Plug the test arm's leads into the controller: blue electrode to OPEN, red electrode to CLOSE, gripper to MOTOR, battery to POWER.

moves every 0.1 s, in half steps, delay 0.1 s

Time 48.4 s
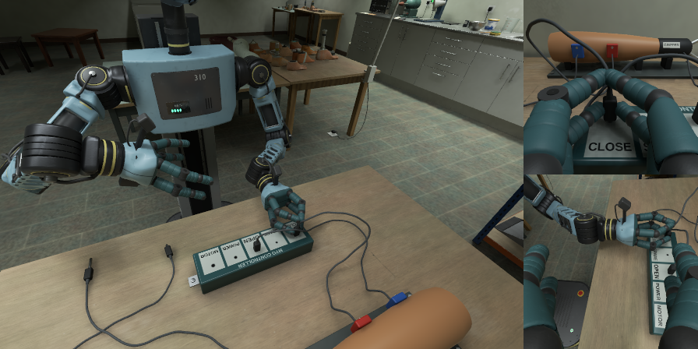C538 R465577355573548549552508415112t519434631i519566631m481566631r481434631e370589365 L523614350541500409409501459000t519500630i519491632m481487630r481511631e520628473

L502524501e474510509
L501526503e474508509
L502530501e474508509
L503502499500500500500e500500500
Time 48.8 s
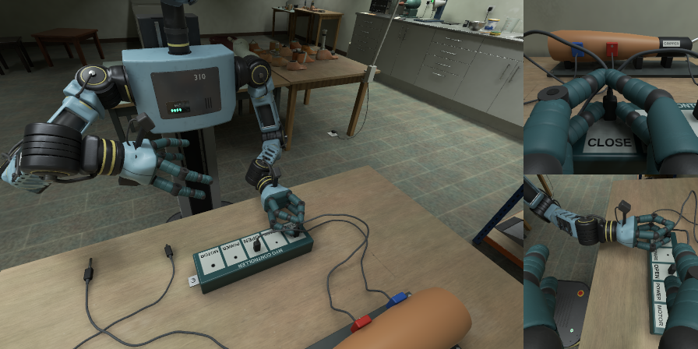C538 R465577355573548549552508415112t519434631i519566631m481566631r481434631e370589365 L523615350541499409409501459000t519500630i519491632m481487630r481511631e516629474

L502500501501500503500
hold
hold
L502502501502500501500
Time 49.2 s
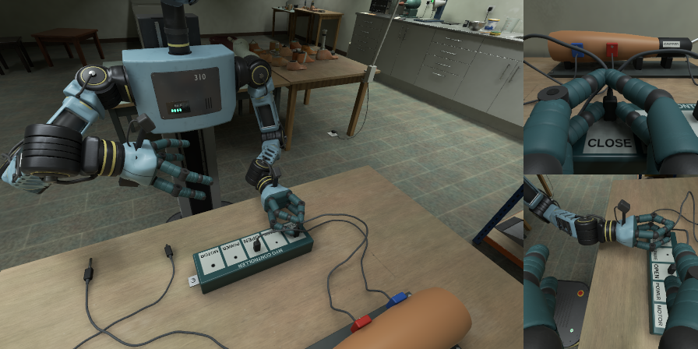C538 R465578354573548549552509415112t519434631i519566631m481566631r481434631e370589365 L523615350541499409409500459000t519500630i519491632m481488630r481511631e515629474

hold
hold
L502502501502500501500
L502498501
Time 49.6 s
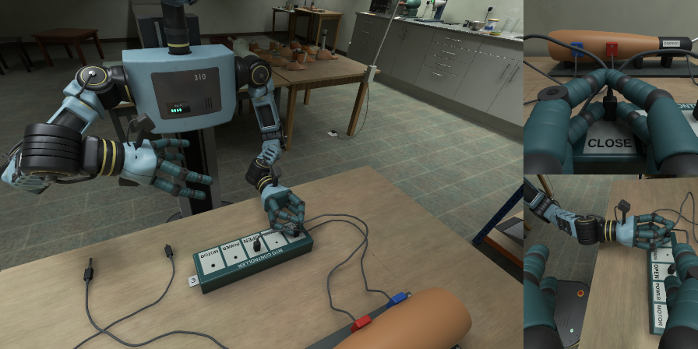C538 R465577355573548549552509415112t519434631i519566631m481566631r481434631e370589365 L523615350541500409409501459000t519500630i519491632m481488630r481511631e516629474

L502496501
hold
hold
Rt500501500i500499500m500499500r500501500
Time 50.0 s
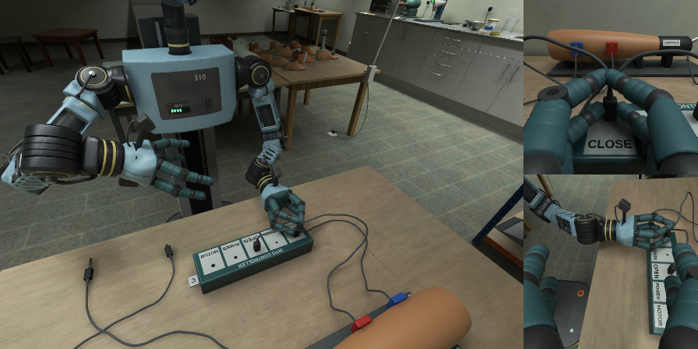C538 R465578354573548549552509415112t519434631i519566631m481566631r481434631e370589365 L523615350541500409409501459000t519500630i519491632m481488630r481511631e516629474

Rt500512500i500488500m500488500r500512500 Lt499476481i500542464m500538471r500461470
L501500503t499501497i500515489m500513493r500487492e485504500
Rt500511500i500489500m500489500r500511500 Lt500533502i500477499m500479501r500521501
R497500501t500511499i500490499m500490499r500510499 L498500506501500503500t500538502i500464499m500469501r500532500
R489506501501508504500t500511500i500489500m500489500r500511500 L490492524507500504500t500538500i500463501m500464500r500536499e491502514
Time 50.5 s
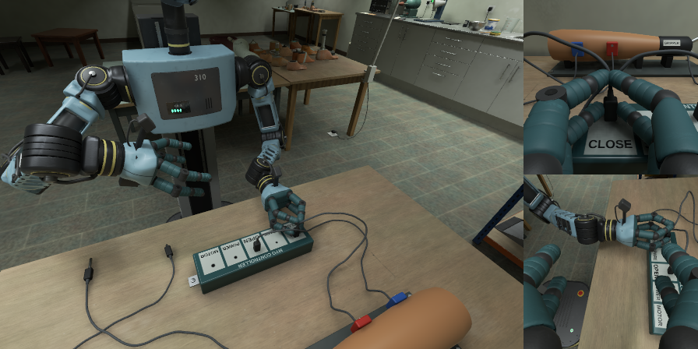C538 R465577355573548549552509415092t519446631i519554632m481554632r481446632e370589365 L523615350541500409409501459000t519508630i519492630m481486630r481514630e515629474

R476514497501518509500t500511500i500489500m500489500r500511500 L487484546514500509500t500520499i500478500m500480500r500521500
R463524492502528513500t500512500i500489500m500489500r500511500 L503474564524502512500t500508499m500492499r500508499
R451530491503534518500t500512500i500489500m500489500r500511500 L525464573533504515500r500500501
R447534487504538520500t500512500i500489500m500489500r500511500 L550460573539508515500m500501500r500499500
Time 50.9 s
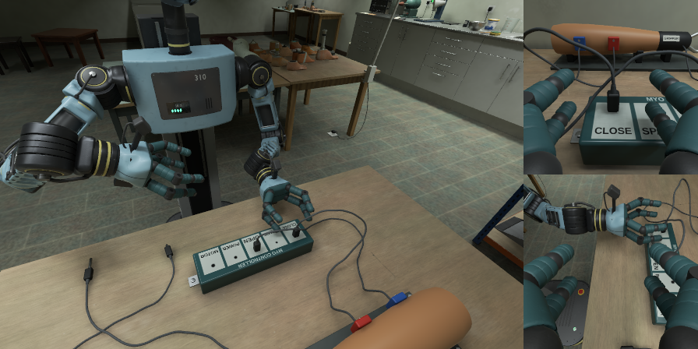C538 R462580353575550543544511411066t519460631i519542631m481542631r481458631e365589367 L522613356541508409409499459071t519544631i519457631m481455631r481545631e515629478

R447536487506540521500t500512500i500488500m500488500r500512500 L567458567542510513500e610444524
R445536487506540521500t500510500i500488500m500488500r500512500 L576458564542512513500e613432521
R445536487503540522500t500505500i500489500m500489500r500511500 L579456563542512513500e607424519
R444536486503540522500t500503500i500494500m500494500r500506500 L581456563542510513500e595420520
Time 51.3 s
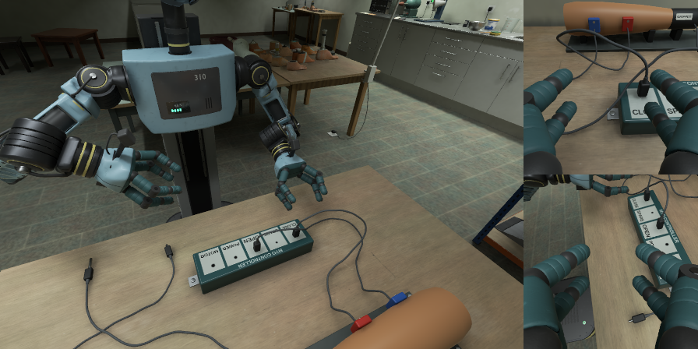C538 R453586351577558527521518404039t519475631i519529632m481529632r481471632e352587372 L532607367535532412407500464072t519544631i519456631m481456631r481544631e532621483

R445534487503542522500t500504499i500495499m500495499r500505499 L581454563542510513500e582420518
R445536487506542521500t500510497i500487496m500487496r500513496 L582454564541510515500e570422516
R445536487505542523500t500501500i500499500m500499500r500501500 L581454562539510515500e558428510
R445536487505540523500t500497501 L573458555536508513500e546438506
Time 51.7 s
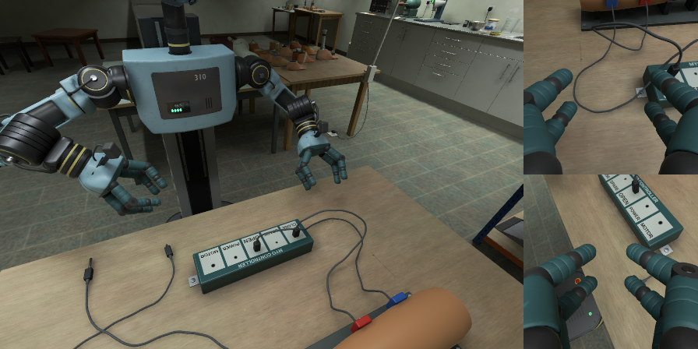C538 R444592348573567510494521402024t519481630i519520631m481520631r481480631e341581379 L546601378525555420405501470072t519544631i519456631m481456631r481544631e546608487

R446536485503540522500 L559464546529506509500
R444536484504540520500 L536476530519504506500
R444536484504542520500i500501500m500501500r500499500 L518488516
R444536486503542522500
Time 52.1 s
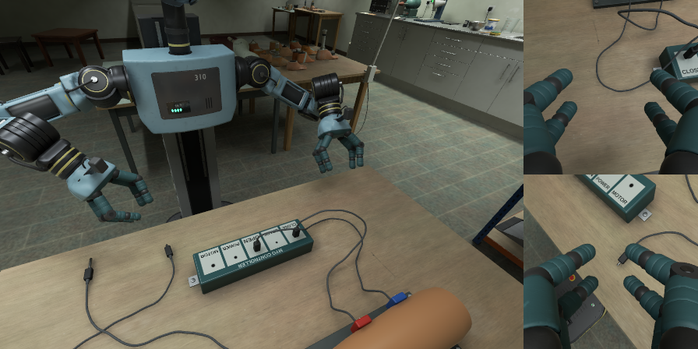C538 R436598345566575497471522407027t519478631i519521631m481521631r481479631e334574385 L555596386518569430403500474072t519544631i519456631m481456631r481544631e552599488

R445536487505542523500
R445536487503540522500
R446534485504540520500
R446534485504540520500
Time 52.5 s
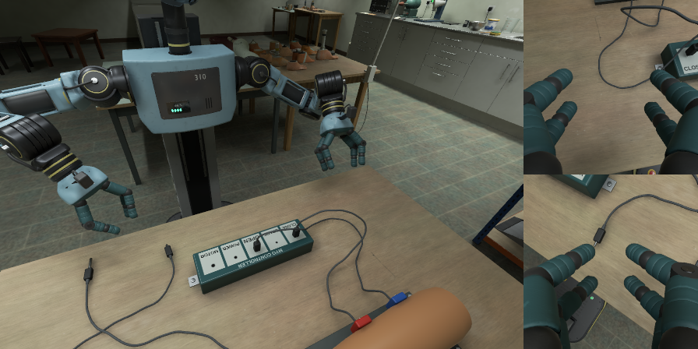C538 R425605341552584483444518419028t519478631i519522631m481522631r481478631e330568389 L557595387517571432403499475072t519544631i519456631m481456631r481544631e553598488

R446536485505542523500 L499498502
R446536485505542523500
R446536485503542522500
R446536485503542522500
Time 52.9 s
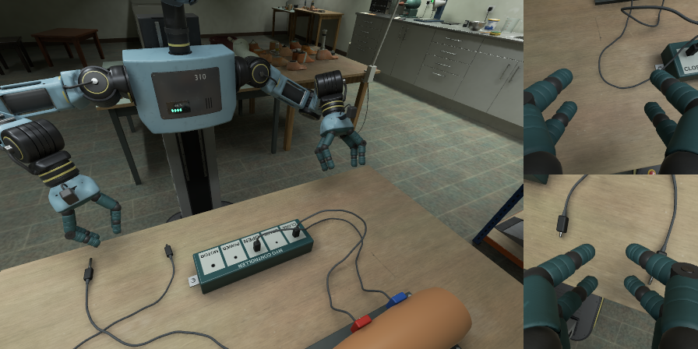C538 R415612338536590475425512435028t519478631i519522631m481522631r481478631e329566390 L557595387517571432403499475072t519544631i519456631m481456631r481544631e553598488

R448536486503540522500
R454532485504536520500
R464526488503530516500
R477516495
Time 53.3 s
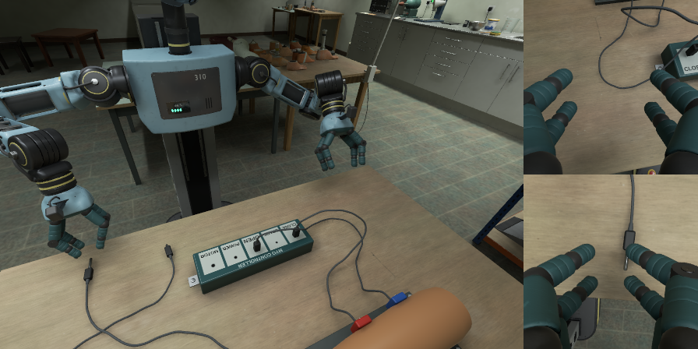C538 R407617335521593471412505453028t519478631i519522631m481522631r481478631e330568390 L557595387518571432403499475072t519544631i519456631m481456631r481544631e553598488

hold
hold
hold
hold
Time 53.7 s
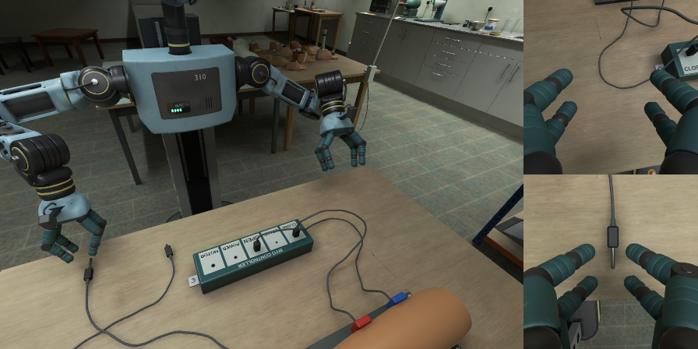C538 R403620334512595470407500462028t519478631i519522631m481522631r481478631e330569389 L557595387518571432403499475072t519544631i519456631m481456631r481544631e553598488

hold
hold
R499498502
L497500501
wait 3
R501504492507502504500
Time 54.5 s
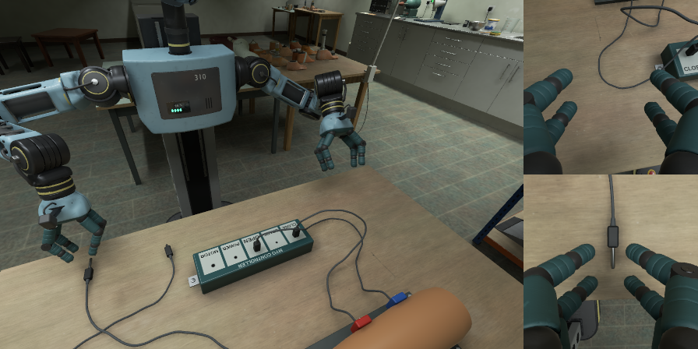C538 R403620334512595470407500462028t519478631i519522631m481522631r481478631e330569389 L557595387518571432403499475072t519544631i519456631m481456631r481544631e553598488

R506510481515502507500
R510518468522502509500
R515524461530500512500
R516526457533500515500
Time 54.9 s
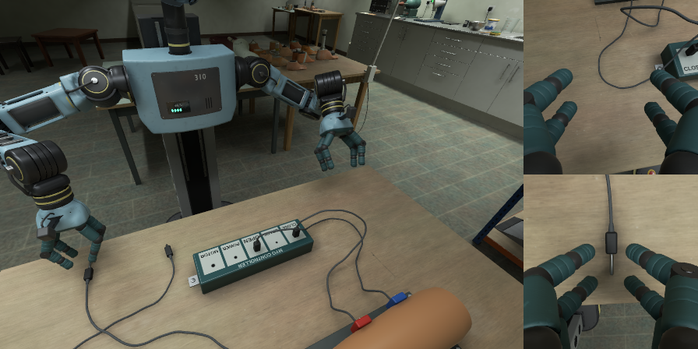C538 R404622330509597479407500463028t519478631i519522631m481522631r481478631e334576385 L556595387518571432403499475072t519544631i519456631m481456631r481544631e553598488

R516528457533500515500
R517530461525500512500
R515534467518500508500
R509530478509500505500
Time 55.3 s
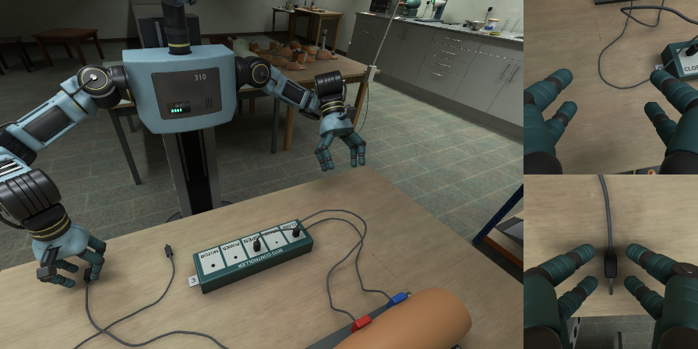C538 R407628323501600497407500463028t519478631i519522631m481522631r481478631e348586375 L557595387518571432403499475072t519544631i519456631m481456631r481544631e553598488

R504522489
R499512497
hold
hold
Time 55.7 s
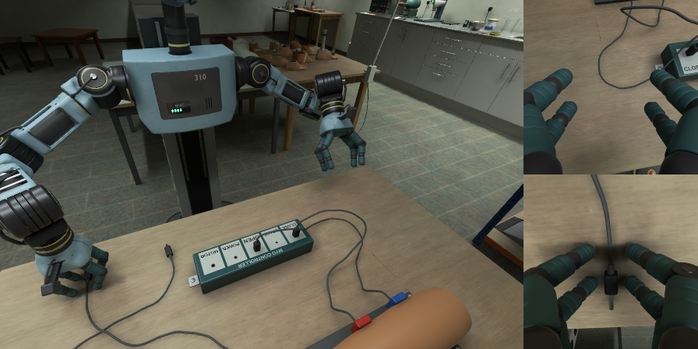C538 R408631321500600500407500463028t519478631i519522631m481522631r481478631e353588373 L557595387518571432403499475072t519544631i519456631m481456631r481544631e553598488

hold
Rt500505500i500495500m500495500r500505500
hold
Rt500505500i500495500m500495500r500505500
Rt500505500i500495500m500495500r500505500
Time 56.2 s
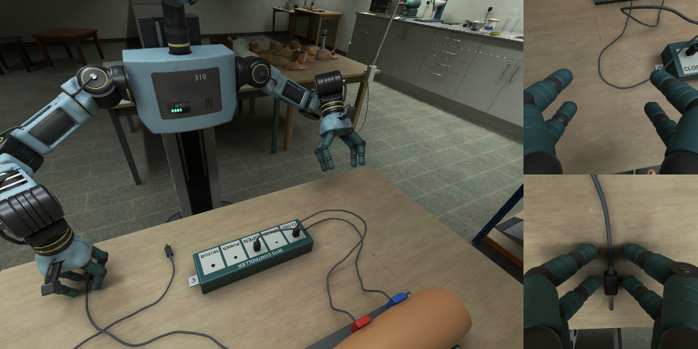C538 R408631321500600500407500463022t519481631i519519631m481519631r481481631e352588373 L557595387518571432403499475072t519544631i519456631m481456631r481544631e553598488

Rt500505500i500495500m500495500r500505500
Rt500505500i500495500m500495500r500505500
Rt500505500i500495500m500495500r500505500
Rt500505500i500495500m500500499r500500499
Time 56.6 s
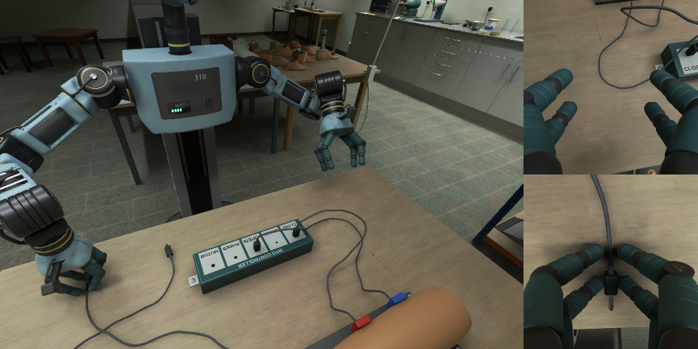C538 R408631321500600500407500463010t519487631i519513631m481514631r481485631e352588373 L557595387518571432403499475072t519544631i519456631m481456631r481544631e553598488

Rt500505500i500495500m500500499r500500499
Rt500505500i500495500
Rt500505500i500495500
Rt500506500i500494500
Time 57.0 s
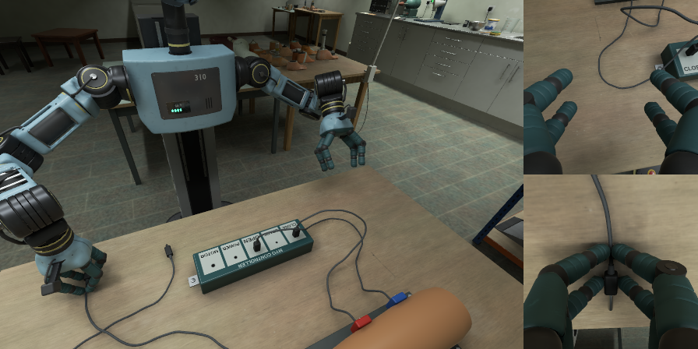C538 R408631321500600500407500463000t519492631i519508631m481515631r481485631e352588373 L557595387518571432403499475072t519544631i519456631m481456631r481544631e553598488

Rt500507499i500493499
Ri500492499
Rt500516491i500477487m500480491r500520491
Rt500528481i500461470m500463477r500537477
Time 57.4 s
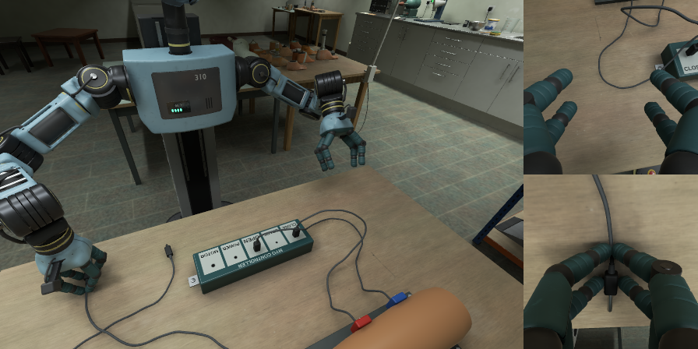C538 R408631321500600500407500463000t519494633i519508633m481515631r481485631e352588373 L557595387517571432403499475072t519544631i519456631m481456631r481544631e553598488

Rt500537471i500452452m500454462r500546462
Rt500536472
Rt500534473i500454454
Rr500544463
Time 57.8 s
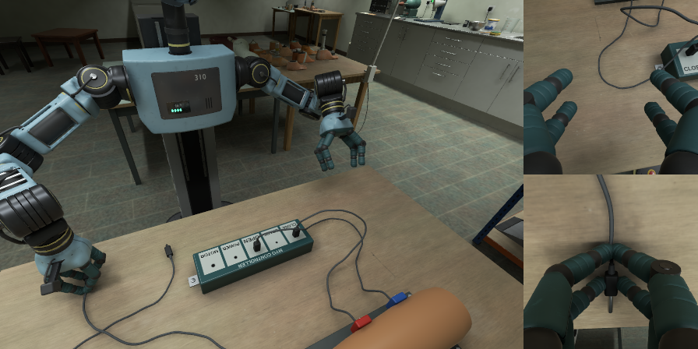C538 R407631321500600500407499463000t519496631i519506632m481512630r481488630e352588373 L557595387517571432403499475072t519544631i519456631m481456631r481544631e553598488

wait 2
R511478506496500499500
R524456510491498495500
R550442516478498491500
R571444522467498485500
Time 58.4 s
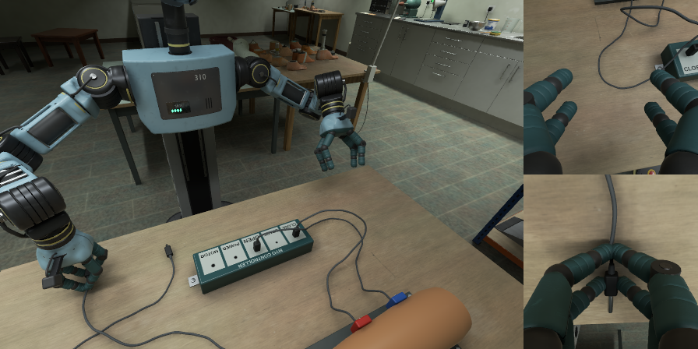C538 R410627322501600496407500463000t519496631i519506632m481512630r481488630e352588373 L557595387518571432403499475072t519544631i519456631m481456631r481544631e553598488

R586448525459498483500
R592452527456498480500e508502496
R592456527456498480500
R590460527456498480500
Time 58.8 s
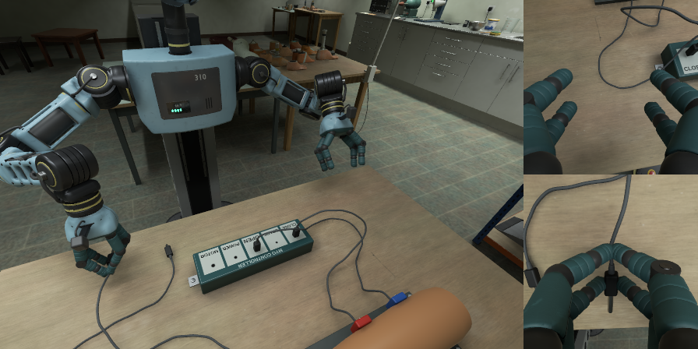C538 R425618325510596473407499462000t519496631i519506632m481512630r481488630e353588372 L557595387518571432403499475072t519544631i519456631m481456631r481544631e553598488

R584466525456498480500
R577474522454498479500
R571480522456498480500
R567482521456498480500
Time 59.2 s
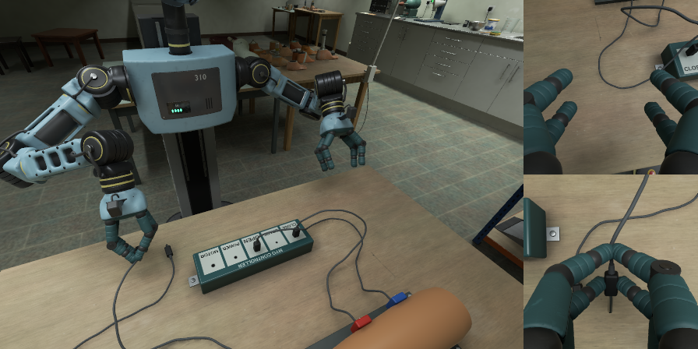C538 R439613329521584449408500461000t519496631i519506632m481512630r481488630e356591372 L557595387518571432403499475072t519544631i519456631m481456631r481544631e553598488

R567484521456498480500
R567484519454498479500
R567482519454498479500
R569482522454498479500
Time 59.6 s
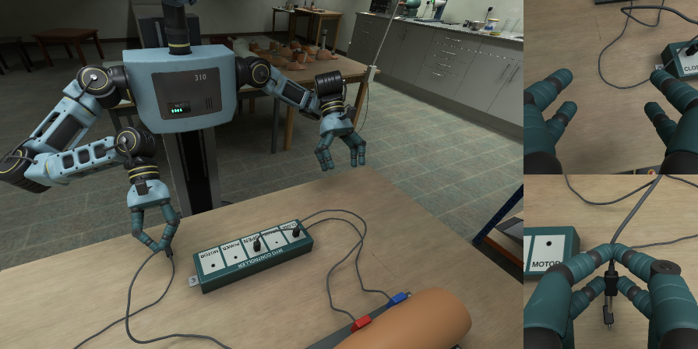C538 R451610331530565430408500461000t519496631i519506632m481512630r481488630e361596372 L557595387518571432403499475072t519544631i519456631m481456631r481544631e553598488

R569484522454498479500e546556519
R567484519454498481500e552570533
R567484519454498481500e554578547
R565484514454498481500e553576552
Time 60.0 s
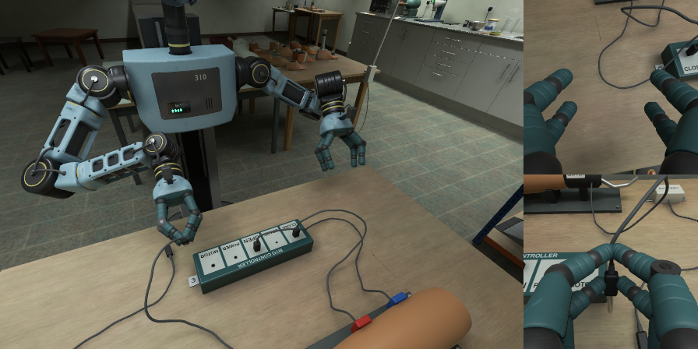C538 R463606334537541416409500459000t519496631i519506632m481512630r481488630e368604375 L557595387518571432403499475072t519544631i519456631m481456631r481544631e553598488

R559492500454498479500e545568556
R550500482456498480500e534558557
R538506468459500483500e526546550
R525512462466500487500e520534542
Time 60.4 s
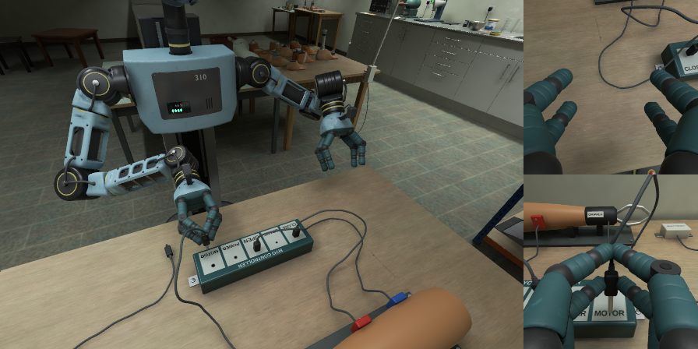C538 R474604333541513410409501459000t519496631i519506632m481512630r481488630e377616383 L557595387517571432403499475072t519544631i519456631m481456631r481544631e553598488

R514510471478500491500e512520527
hold
hold
hold
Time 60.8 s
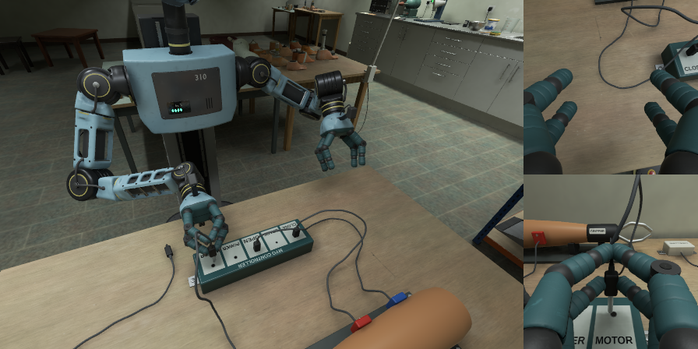C538 R477605329541500409409500459000t519496631i519506632m481512630r481488630e379620389 L557595387517571432403499475072t519544631i519456631m481456631r481544631e553598488

hold
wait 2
R496498501
R494498500
hold
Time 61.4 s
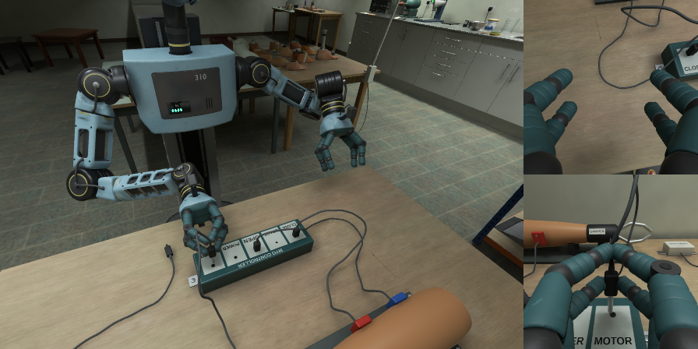C538 R476605329541500409409500459000t519496631i519506632m481512630r481488630e379620389 L557595387517571432403499475072t519544631i519456631m481456631r481544631e553598488

hold
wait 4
R498502499
R499504497e503508509
R497508497e503512516
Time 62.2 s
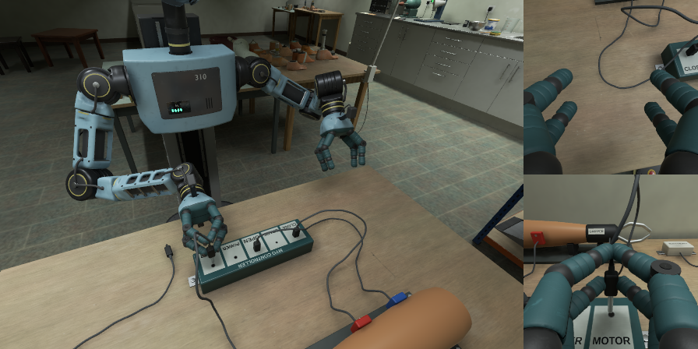C538 R476606329541500409409500459000t519496631i519506632m481512630r481488630e379620389 L557595387517571432403499475072t519544631i519456631m481456631r481544631e553598488

R496510499e504514520
R498514499e503514522
R497514501e505512523
R497514501e505512523
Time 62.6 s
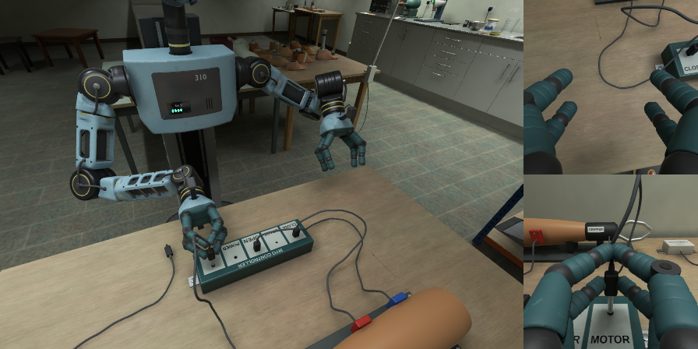C538 R476607328541500409409500459000t519496631i519506632m481512630r481488630e379622392 L557595387517571432403499475072t519544631i519456631m481456631r481544631e553598488

R497514503e503512522
R497514503e505512523
R497512501e505512523
R499514502e505512523
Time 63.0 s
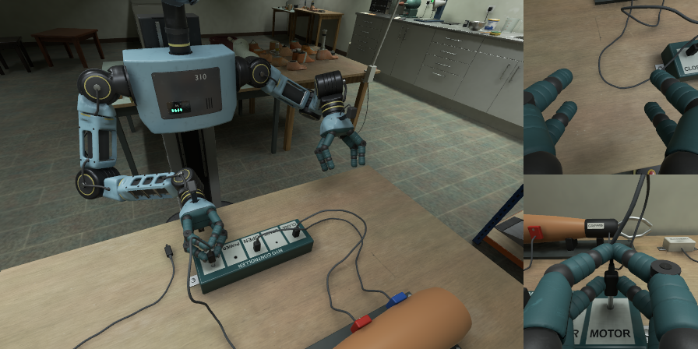C538 R476610328541500409409500459000t519496631i519506632m481512630r481488630e380625396 L557595387517571432403499475072t519544631i519456631m481456631r481544631e553598488

R499516502e505512523
R499520502e505512523
R497518501e505512525
R497516501e505510525
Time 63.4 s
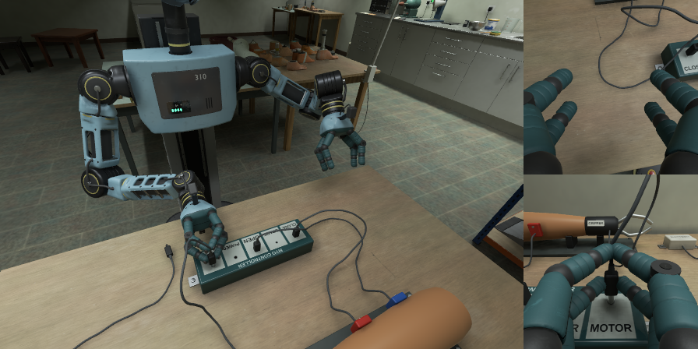C538 R476612329541500409409500459000t519496631i519506632m481512630r481488630e381626400 L557595387517571432403499475072t519544631i519456631m481456631r481544631e553598488

R497520501e507510525
R497522501502500501500e504508520
R497526501
R500524500
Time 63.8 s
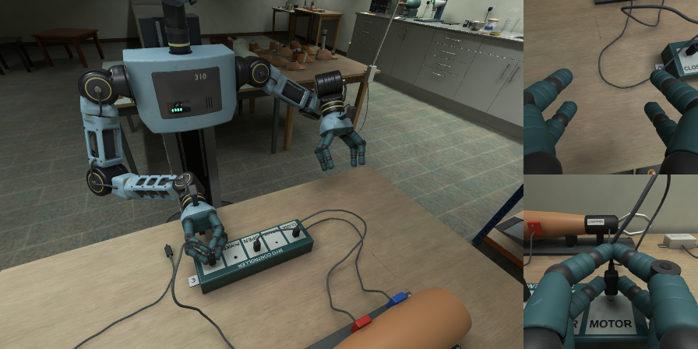C538 R476613329541499409409500459000t519496631i519506632m481512630r481488630e382628403 L557595387517571431403499475072t519544631i519456631m481456631r481544631e553598488

R497522501e503506516
R497522501e506508521
R497524501e507508525
R498528499e504506520
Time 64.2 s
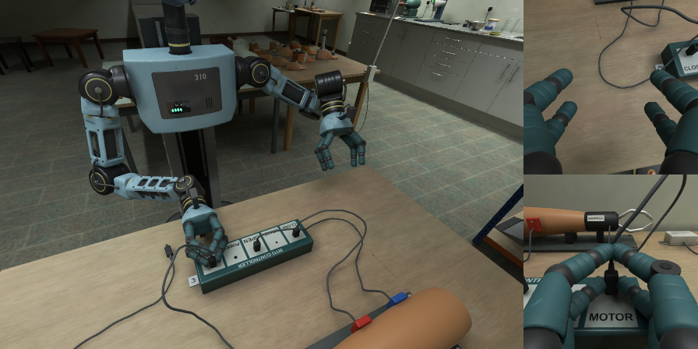C538 R476615329542499409409500458000t519496631i519506632m481512630r481488630e383629406 L557595387517571431403499475072t519544631i519456631m481456631r481544631e553598488

R498532499
R499502497500500500500
R499500497504500501500
R499502497
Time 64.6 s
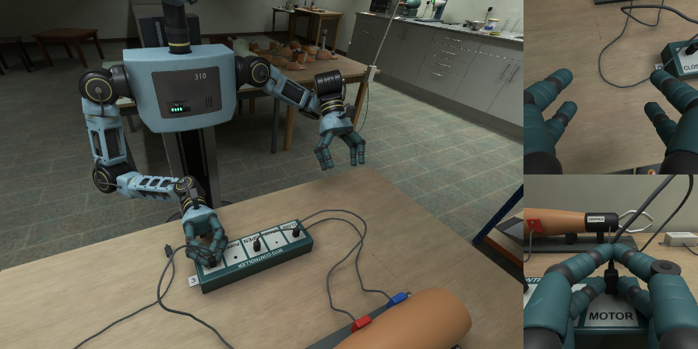C538 R476615329542497409409500458000t519496631i519506632m481512630r481489630e384629408 L556595388518571431403499475072t519544631i519456631m481456631r481544631e553598488

hold
hold
hold
R498500499502500501500
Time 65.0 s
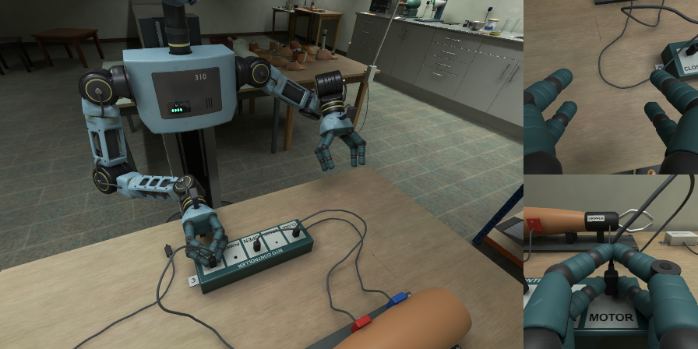C538 R476615329542499409409500458000t519496631i519506632m481512630r481489630e384630408 L557595387517571432403499475072t519544631i519456631m481456631r481544631e553598488

R497496501
hold
R497496501
hold
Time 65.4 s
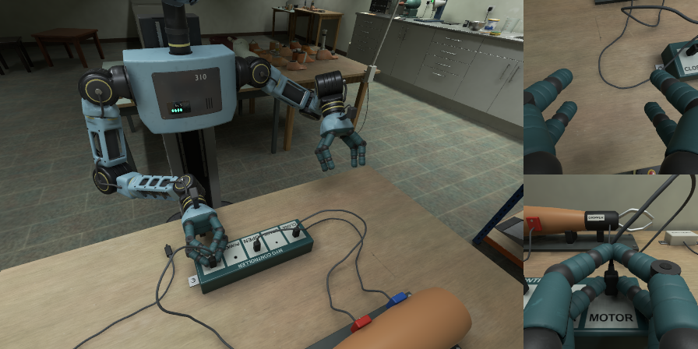C538 R476615329542500409409500458000t519496631i519506632m481512630r481488630e384630408 L557595387517571432403499475072t519544631i519456631m481456631r481544631e553598488

hold
Rt500530478i500457460m500458467r500541468
R497498501t500512490i500475482m500475485r500524486
Rt500490498i500504496m500500498r500500498
R496498505502500501500t500482500i500516499m500509501r500490501
R488492524510500503500t499481502i500519501m500511501r500489501
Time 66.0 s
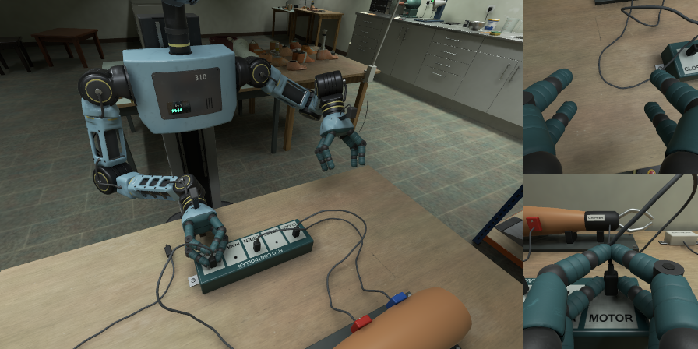C538 R476615329542500409409500458000t519492629i519507630m481514630r481486630e383629408 L557595387517571432403499475072t519544631i519456631m481456631r481544631e553598488

R478486541517500507500t500488501m500510501r500489501e481500508
R470482547525496512500t500497500i500506500m500504500r500496500e475498500
R470484541532492519500t500501500i500501500
R474486529535486522500m500499500
